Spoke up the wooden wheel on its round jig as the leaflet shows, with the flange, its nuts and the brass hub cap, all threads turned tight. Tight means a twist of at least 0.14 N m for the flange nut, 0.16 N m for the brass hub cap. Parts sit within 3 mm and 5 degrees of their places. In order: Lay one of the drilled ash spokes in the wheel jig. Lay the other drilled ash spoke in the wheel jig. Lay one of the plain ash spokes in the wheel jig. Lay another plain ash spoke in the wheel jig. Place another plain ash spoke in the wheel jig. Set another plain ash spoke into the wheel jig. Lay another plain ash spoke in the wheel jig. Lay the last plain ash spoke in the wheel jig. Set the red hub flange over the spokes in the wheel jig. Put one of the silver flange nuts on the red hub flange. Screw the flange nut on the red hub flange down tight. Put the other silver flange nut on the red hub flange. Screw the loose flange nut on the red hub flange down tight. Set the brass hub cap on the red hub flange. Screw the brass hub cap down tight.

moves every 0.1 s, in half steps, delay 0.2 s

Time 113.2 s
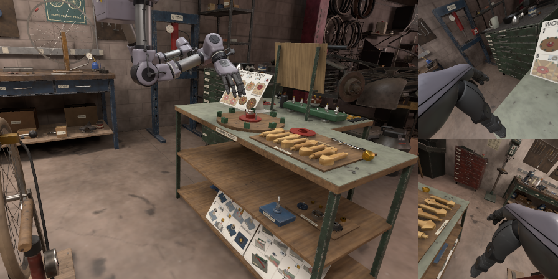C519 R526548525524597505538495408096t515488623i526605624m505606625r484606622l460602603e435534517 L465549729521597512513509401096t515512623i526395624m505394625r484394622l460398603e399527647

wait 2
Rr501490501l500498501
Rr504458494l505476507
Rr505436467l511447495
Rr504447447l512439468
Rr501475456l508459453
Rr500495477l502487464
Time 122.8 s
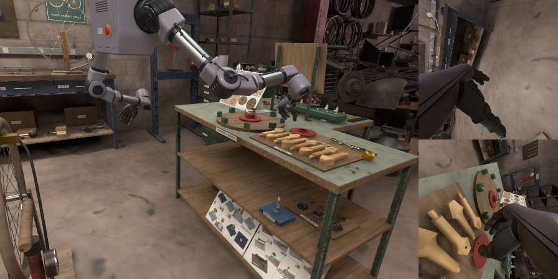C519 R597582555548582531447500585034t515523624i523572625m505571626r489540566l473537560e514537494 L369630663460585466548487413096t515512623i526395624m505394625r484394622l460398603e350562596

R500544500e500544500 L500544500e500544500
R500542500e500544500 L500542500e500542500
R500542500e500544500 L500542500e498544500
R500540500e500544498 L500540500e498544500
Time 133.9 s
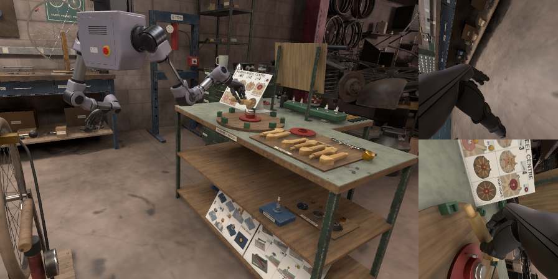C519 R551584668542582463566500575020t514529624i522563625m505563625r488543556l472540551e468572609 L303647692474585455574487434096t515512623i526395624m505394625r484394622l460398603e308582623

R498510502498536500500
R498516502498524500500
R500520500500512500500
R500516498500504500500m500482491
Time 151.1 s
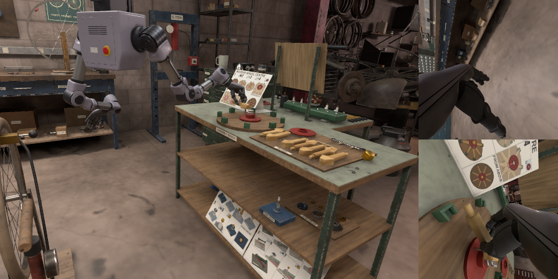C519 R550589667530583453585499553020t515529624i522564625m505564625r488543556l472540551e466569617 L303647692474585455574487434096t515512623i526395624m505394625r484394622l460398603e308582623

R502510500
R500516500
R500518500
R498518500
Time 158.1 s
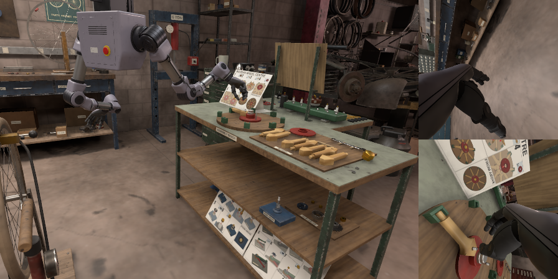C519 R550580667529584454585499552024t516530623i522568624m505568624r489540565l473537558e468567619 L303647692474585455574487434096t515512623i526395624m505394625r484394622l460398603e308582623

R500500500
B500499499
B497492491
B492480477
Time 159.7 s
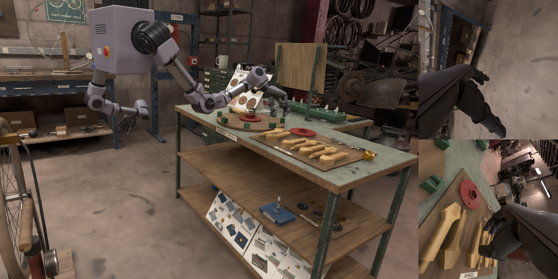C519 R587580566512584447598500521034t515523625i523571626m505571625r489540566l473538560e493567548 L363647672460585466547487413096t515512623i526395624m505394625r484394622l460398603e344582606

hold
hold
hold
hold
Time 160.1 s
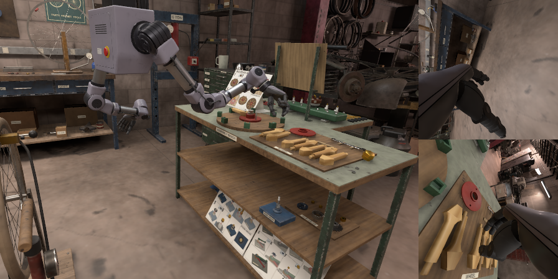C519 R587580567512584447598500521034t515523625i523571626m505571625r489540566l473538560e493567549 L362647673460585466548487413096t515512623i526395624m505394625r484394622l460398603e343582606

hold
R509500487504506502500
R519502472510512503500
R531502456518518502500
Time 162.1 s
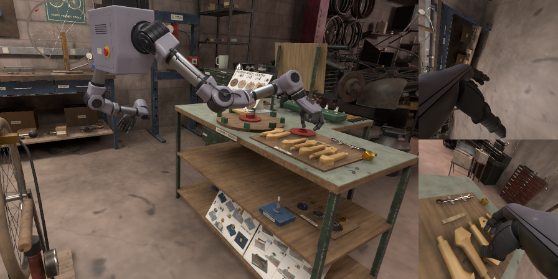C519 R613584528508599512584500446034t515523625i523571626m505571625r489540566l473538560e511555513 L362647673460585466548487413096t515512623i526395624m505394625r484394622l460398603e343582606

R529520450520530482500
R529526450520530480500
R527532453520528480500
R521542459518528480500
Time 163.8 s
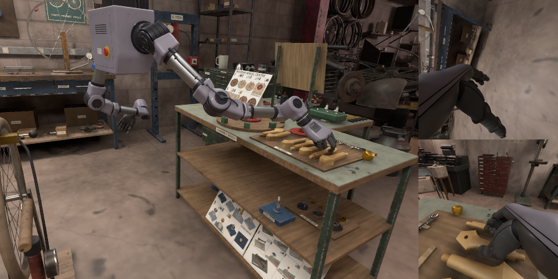C519 R625599510546584528553500415034t515523625i523571626m505571625r489540566l473538560e507557506 L362647673460585466548487413096t515512623i526395624m505394625r484394622l460398603e343582606

R498534500
R498524500
Rt500505500i500496500m500501502
R495514494t500506500i499494500m500505502
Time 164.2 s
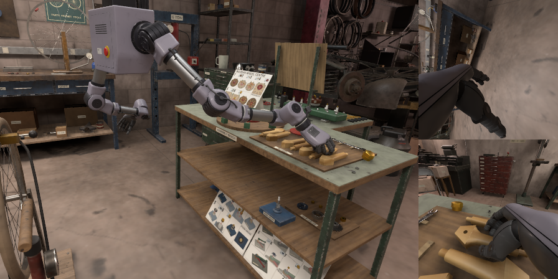C519 R624605510547584529553499415031t515523625i523571626m505565623r489540566l473538560e507558508 L362647673460585466548487413096t515512623i526395624m505394625r484394622l460398603e343582606

R497510494t500506500m500505502
Rt500501500i499494500
Ri499494500
Rt501508498i500496499m500497499l500500499
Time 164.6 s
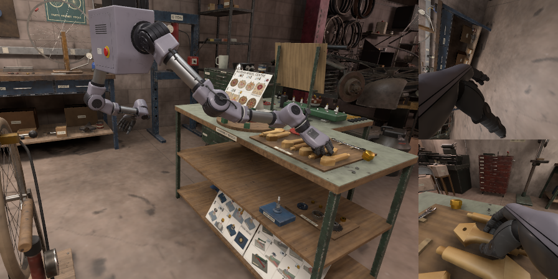C519 R624606510546584528553499415026t515527625i522566626m505568625r489540566l473538560e507559509 L362647673460585466548487413096t515512623i526395624m505394625r484394622l460398603e343582606

Rt502521494i499492497m500491497r500500498l500500498
Rt504532488i499487495m500486495r500500497l500500497
Rt502525492i499488496m500492497
Rt502524492i499486496r500500497l500500498
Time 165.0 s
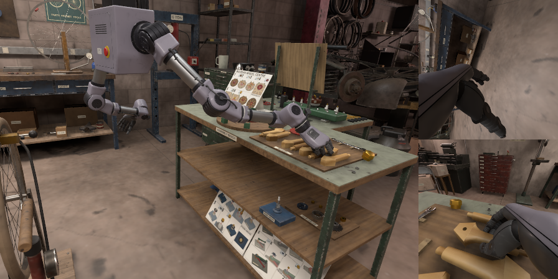C519 R624606510546584529553500415021t515529624i522565626m505565624r489540565l473538558e507559509 L362647673460585466548487413096t515512623i526395624m505394625r484394622l460398603e343582606

Rr500500497l500500498
Rl500500498
Rm500492497r500500497l500500498
R500490500
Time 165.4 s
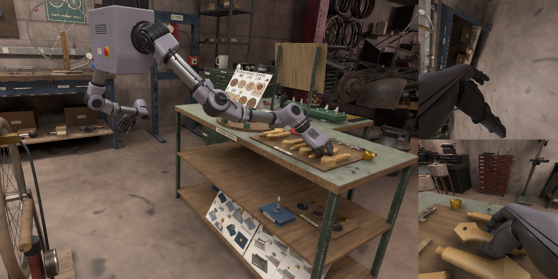C519 R624606510546584529553500415021t515530624i522565626m505565624r489540561l473538556e507559509 L362647673460585466548487413096t515512623i526395624m505394625r484394622l460398603e343582606

R500470500r500501497l500501498
R498442504500498500500
R494418517500492500500
R486416538500484500500t504526490i499484495m500490496r500501498l500501498
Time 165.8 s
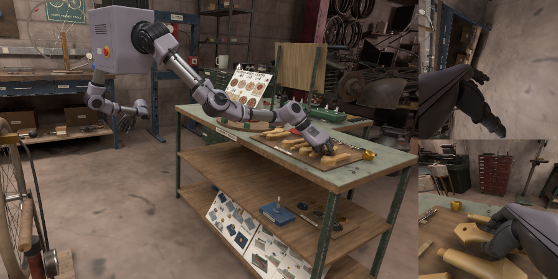C519 R624603510546584529553500415021t514530624i522565626m505565624r488541558l473538554e507559508 L362647673460585466548487413096t515512623i526395624m505394625r484394622l460398603e343582606

R473428565500474500500t504529488i499483494m500488495
R466452586502466502500t505532486i498481493m500487495r500501499
R463468597502462502500l500501499
R463480597500460500500r500501500
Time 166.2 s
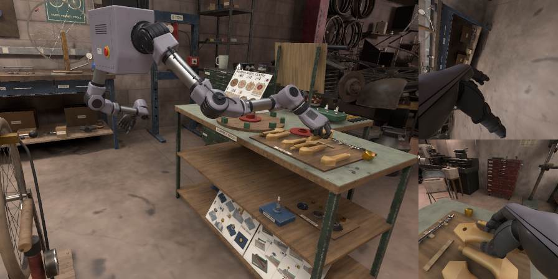C519 R620587520542584534564499423020t514530624i522565626m505565624r488542556l472539552e505558500 L362647673460585466548487413096t515512623i526395624m505394625r484394622l460398603e343582606

R463492595500460500500
R463498595502458500500
R464498593502458500500
R466498590500460500500
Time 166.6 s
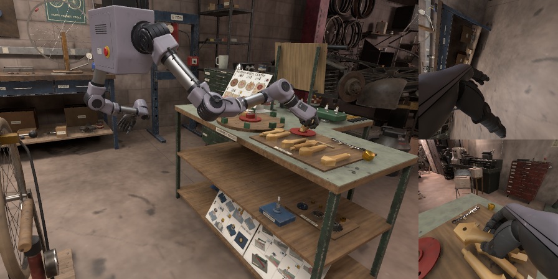C519 R612584540531584544582499443020t514531624i522565626m505565624r488543556l472540551e502561500 L362647673460585466548487413096t515512623i526395624m505394625r484394622l460398603e343582606

R466498588500460500500
R468498588502460502500
R468500586502460502500
R468498586500462500500
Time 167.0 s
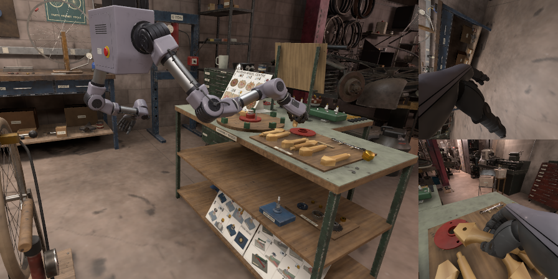C519 R604584559517584551595499469020t514531624i522565626m505565624r488543556l472540551e500564505 L362647673460585466548487413096t515512623i526395624m505394625r484394622l460398603e343582606

R468498586500462500500
R468500588502462500500
R468500588502460500500
R464500593500460500500
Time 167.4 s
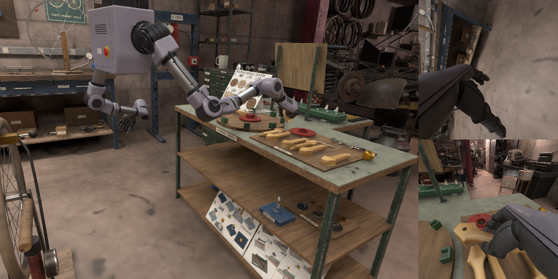C519 R597583577502584554600500496020t514531624i522565626m505565624r488543556l472540551e500566514 L362647673460585466548487413096t515512623i526395624m505394625r484394622l460398603e343582606

R465498595500460500500
R463498597500462500500
R463498599500462500500
R461502601500462500500
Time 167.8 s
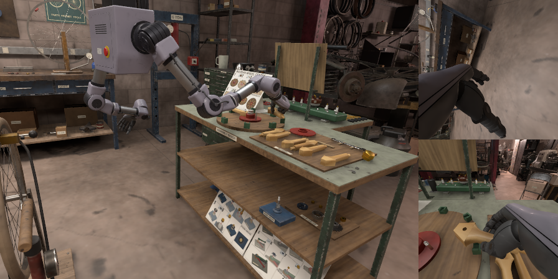C519 R589584596487584553597500525020t514531624i522565626m505565624r488543556l472540551e501566527 L362647673460585466548487413096t515512623i526395624m505394625r484394622l460398603e343582606

R463504599500466500500
R471514578500474500500
R481524546500484500500
R492526517
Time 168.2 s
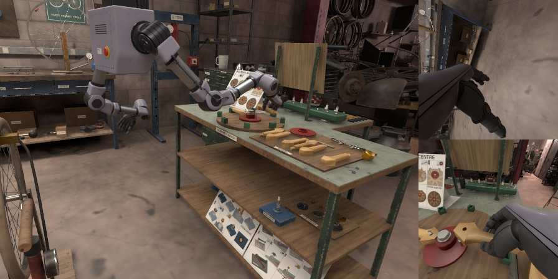C519 R580584617474584548587500548020t514531624i522565626m505565624r488543556l472540551e501563542 L362647673460585466548488413096t515512623i526395624m505394625r484394622l460398603e343582606

R498516502t506531487m500486494
R500506500
hold
hold
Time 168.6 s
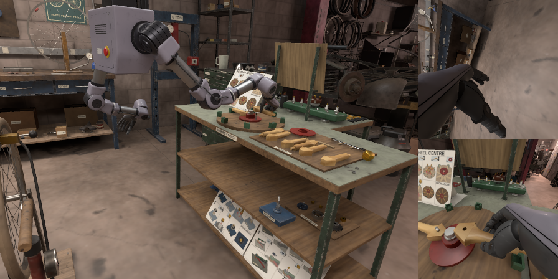C519 R579588620472584546585500553020t514531624i522565626m505565624r488543556l472540551e501562547 L362647673460585466548487413096t515512623i526395624m505394625r484394622l460398603e343582606

hold
hold
R500502500502498500500
R500504500502496498500
R500506498498496498500
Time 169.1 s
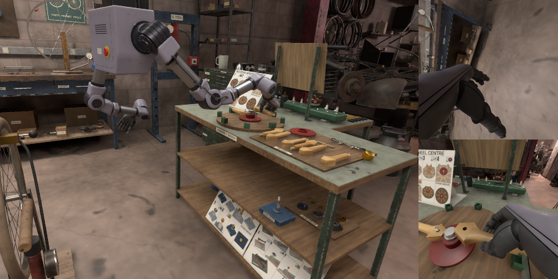C519 R579588621472584546585500552020t515530624i522565626m505565624r488543556l472540551e501562547 L362647673460585466548487413096t515512623i526395624m505394625r484394622l460398603e343582606

R500508500496498496500
R500510502
R500512502498500498500
R498512500498500498500
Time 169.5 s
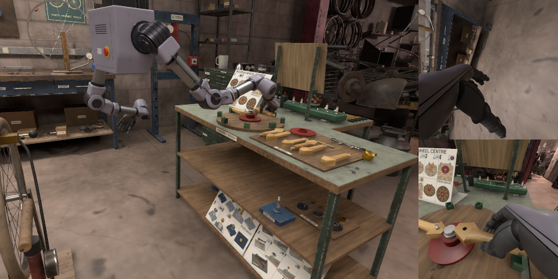C519 R579590620473585545584499554020t515530624i522565626m505565624r488543556l472540551e501562547 L362647673460585466548487413096t515512623i526395624m505394625r484394622l460398603e343582606

R500512500498500498500
R500512500
R500512500
R500510500
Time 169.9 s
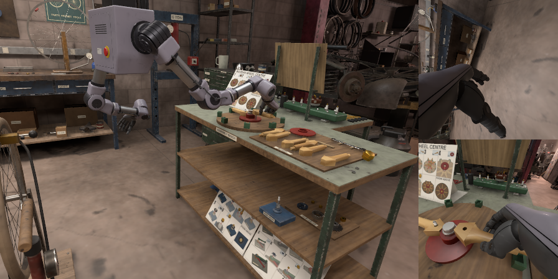C519 R579593620473586543584499554020t515530624i522565626m505565624r488543556l472540551e500562548 L362647673460585466548487413096t515512623i526395624m505394625r484394622l460398603e343582606

R500512498
R502512500
R502512500502500502500
R500510500
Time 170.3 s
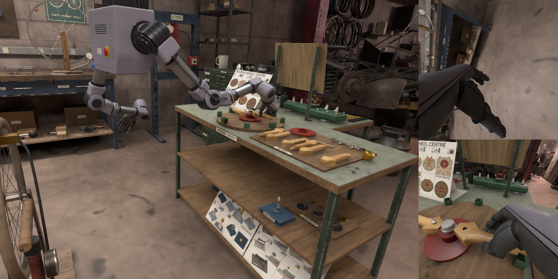C519 R579595620473586543584499554020t515530624i522565626m505565624r488543556l472540551e500562548 L362647673460585466548487413096t515512623i526395624m505394625r484394622l460398603e343582606

R500510498
R500512500502500502500
R500512500
R502512500
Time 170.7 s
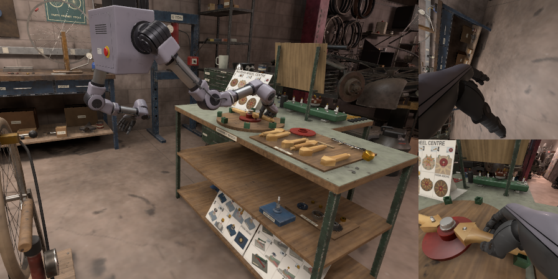C519 R579597620473585544584499554020t515530624i522565626m505565624r488543556l472540551e500563548 L362647673460585466548487413096t515512623i526395624m505394625r484394622l460398603e343582606

R500512500t504531488
R500512500502502502500
R500512500
hold
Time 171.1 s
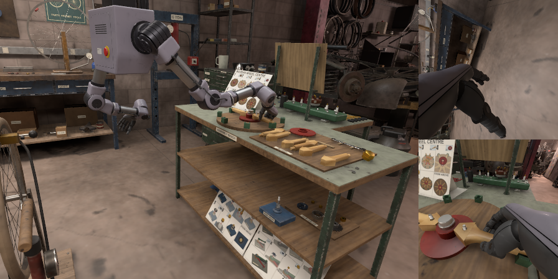C519 R579600620472585545584499554020t515530624i522565626m505565624r488543556l472540551e500562548 L362647673460585466548487413096t515512623i526395624m505394625r484394622l460398603e343582606

R500502500
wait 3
Rt503520493i499488496m500492496
Rt500503499i500498499m500498499
Rt500499500i500501500m500501500
hold
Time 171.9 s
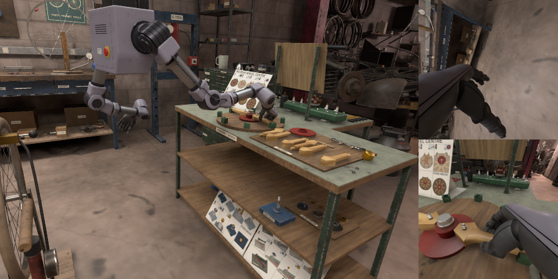C519 R579601620472584546584499554020t515530624i522565626m505565624r488543556l472540551e500563547 L362647673460585466548487413096t515512623i526395624m505394625r484394622l460398603e343582606

Rt500499500i500501500m500501500
Rm500501500
Rt500497500i500504500m500504500
R500500500t500492500i501506500m500507501r500498504l500499502
Rt501494500i500504500r500497506l501498506
Rt501497500m500503501r500497507
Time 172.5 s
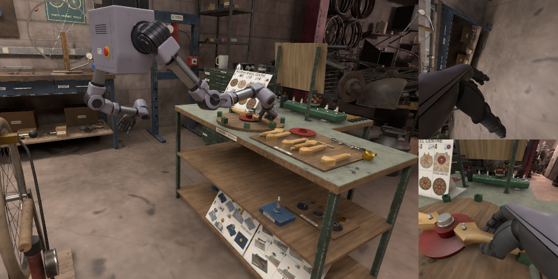C519 R579601620472584546584499554028t514526624i522569626m505569624r488543556l472540551e500563547 L362647673460585466548487413096t515512623i526395624m505394625r484394622l460398603e343582606

R500492500i500499500m500499500r500499506l501497507
R500474500t500501500r500500504l500499507
R502456496500496498500l500500504
R503442490496488496500r500500501l500501500
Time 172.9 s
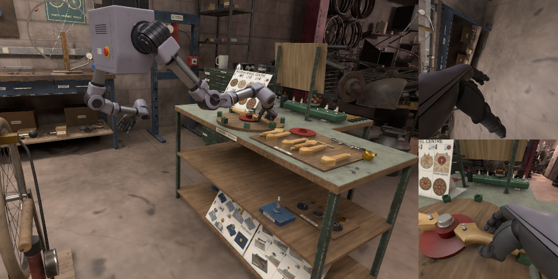C519 R579600620472584546584499554036t515522625i523572626m505573625r489540564l473537558e500563547 L362647673460585466548487413096t515512623i526395624m505394625r484394622l460398603e343582606

R504442481489482493500r500500501
R505454475484474488500
R505472469482470486500
R504482467482468486500
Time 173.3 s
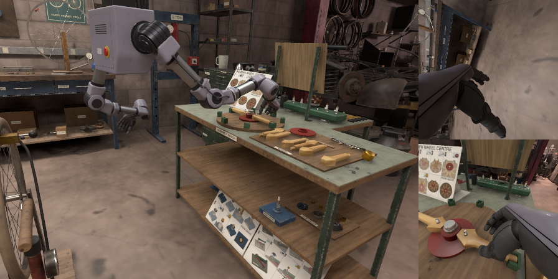C519 R579589617471587539579498561035t515522625i523571626m505572625r489540566l473538560e502561546 L362647673460585466548487413096t515512623i526395624m505394625r484394622l460398603e343582606

R504486467484470484500
R504490467486470483500
R502492468486468481500
R502496468486468481500
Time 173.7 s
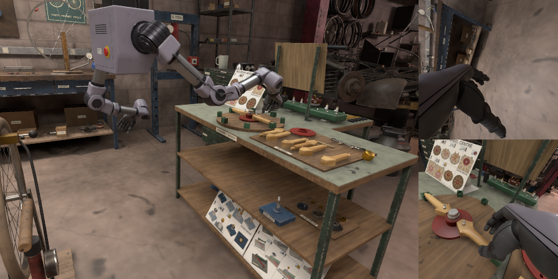C519 R580586610475594522564498577035t515522625i523571626m505572625r489540566l473538560e506557545 L362647673460585466548487413096t515512623i526395624m505394625r484394622l460398603e343582606

R502496468488470481500
R502498468490470481500
R501500470490470479500
R501500470492468479500
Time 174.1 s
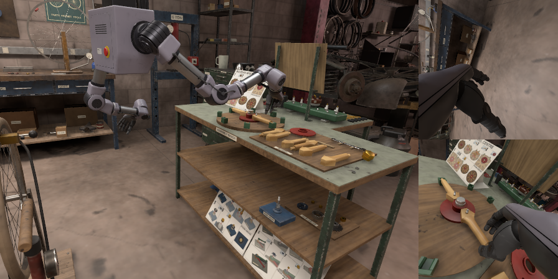C519 R581585603485598509545499589035t515522625i523571626m505572625r489540566l473538560e508556543 L362647673460585466548487413096t515512623i526395624m505394625r484394622l460398603e343582606

R500500468494470479500
R502500468493470477500
R500502468496470478500
R500504468497468478500
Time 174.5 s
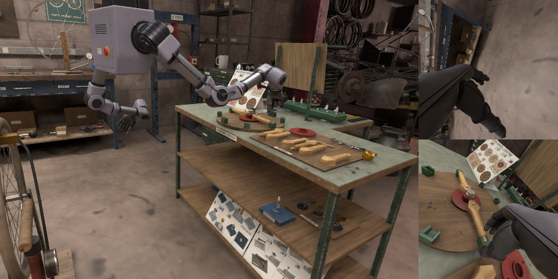C519 R582585596500600501524499597035t515522625i523571626m505572625r489540566l473538560e508557539 L362647673460585466548487413096t515512623i526395624m505394625r484394622l460398603e343582606

R502506466497468478500
R502508466497470478500
R500508466499470478500
R500510466503470477500
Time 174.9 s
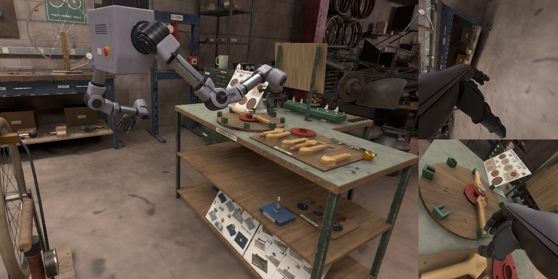C519 R583586589516599501501499600035t515522625i523571626m505572625r489540566l473538560e508559532 L362647673460585466548487413096t515512623i526395624m505394625r484394622l460398603e343582606

R502516466503470477500
R502520466503470477500
R501522470506470479500
R501528470508468479500
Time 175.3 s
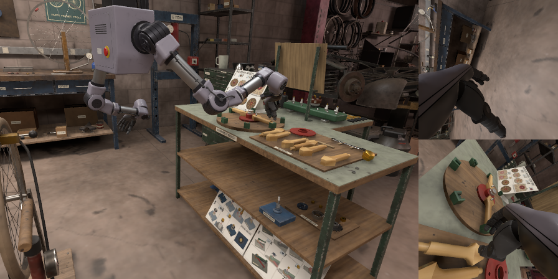C519 R583588582532595507479500598035t515522625i523571626m505572625r489540566l473538560e506561522 L362647673460585466548487413096t515512623i526395624m505394625r484394622l460398603e343582606

R501532474510470479500
R499538478510470479500
R500536484508474483500
R501528492507482487500
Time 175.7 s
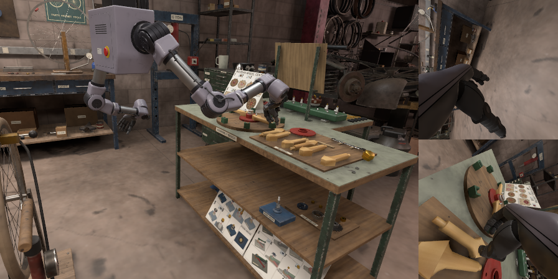C519 R584594577543588520458499591035t515522625i523571626m505572625r489540566l473538560e505561512 L362647673460585466548487413096t515512623i526395624m505394625r484394622l460398603e343582606

R502518496505488491500
R500510500
hold
hold
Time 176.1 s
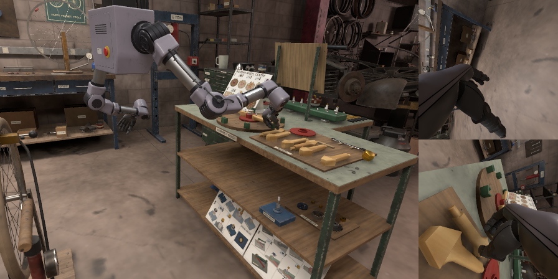C519 R584599576547583530447500585035t515522625i523571626m505572625r489540566l473538560e504561508 L362647673460585466548487413096t515512623i526395624m505394625r484394622l460398603e343582606

R500500500
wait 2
R496514498
R494530497
R494538497
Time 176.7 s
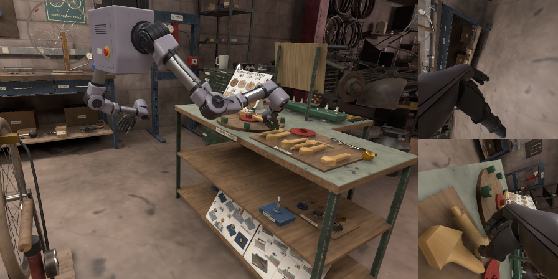C519 R584599576547583530447500585035t515522625i523571626m505572625r489540566l473538560e504561509 L362647673460585466548487413096t515512623i526395624m505394625r484394622l460398603e343582606

R498532498
R500520500
hold
hold
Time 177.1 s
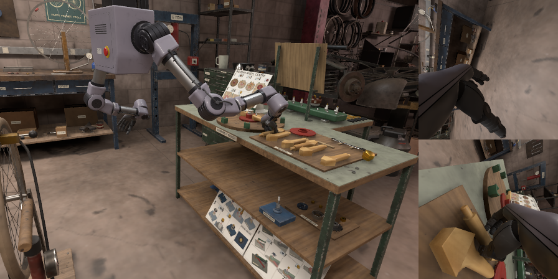C519 R583606575547583530447500585034t515523624i523571626m505572625r489540566l473538560e502563509 L362647673460585466548487413096t515512623i526395624m505394625r484394622l460398603e343582606

Rt500502500i500497500m500499500
Rt500505500i499494500m500495500
Ri499494500
Rt500505500i499493500m500495500
Rt500499500i499493500m500495500
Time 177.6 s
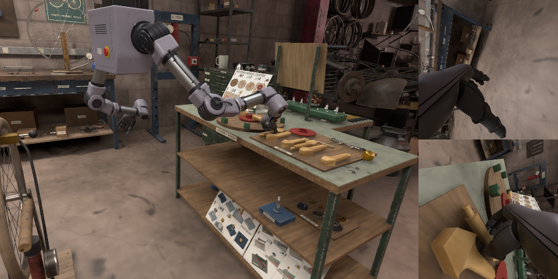C519 R583607575547583529447500585028t515525624i522567626m505569625r489540566l473538560e502563510 L362647673460585466548487413096t515512623i526395624m505394625r484394622l460398603e343582606

Rt500499500i500498499m500495500
Ri500499499m500495500
Rm500495500
Rt501514497i499491498m500495498r500500499l500500499
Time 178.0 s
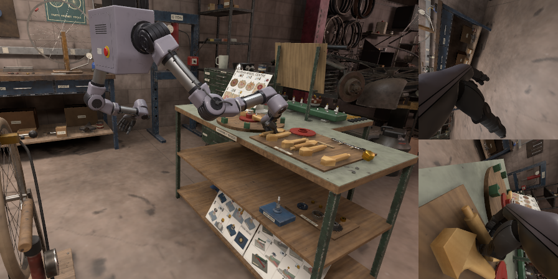C519 R583607575547583530447500585024t515524625i522563626m505564625r489540566l473538560e502563510 L362647673460585466548487413096t515512623i526395624m505394625r484394622l460398603e343582606

Rt503527492i499485496m500490495r500500497l500500497
Rt504536486i498481494m500485492
Rr500500497
Rt504535486i498481493m500484493r500500497l500500498
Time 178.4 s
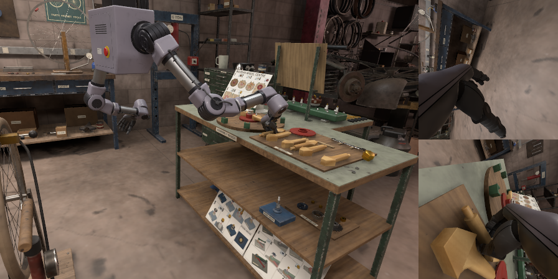C519 R583607575547583529447500585021t515526625i522561625m505562625r489540564l473538558e502563510 L362647673460585466548487413096t515512623i526395624m505394625r484394622l460398603e343582606

Rm500484492l500500498
Rr500500497l500500498
R500498500r500501497l500500498
R500480500
R500456502r500501497l500501498
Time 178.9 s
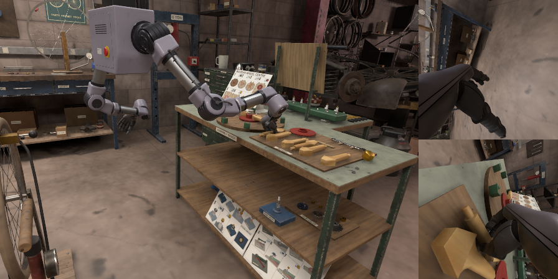C519 R583606575547583529447500585020t514527624i522561626m505562625r489540561l473538555e502563510 L362647673460585466548487413096t515512623i526395624m505394625r484394622l460398603e343582606

R495428509
R484416520
R463422545t505534486i498480492r500501499l500501499
R445442567
